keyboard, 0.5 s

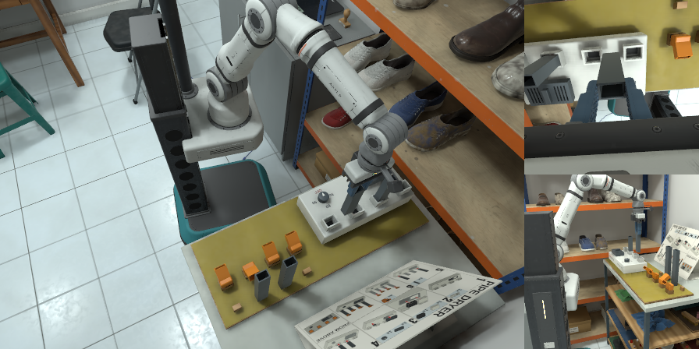R 266 789 460, 0 100 -1, -89 0 -45, 31. Base. Camera 1044, 2 84 53, 100 -2 0

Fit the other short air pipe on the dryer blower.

> d29 f15 w22 x31
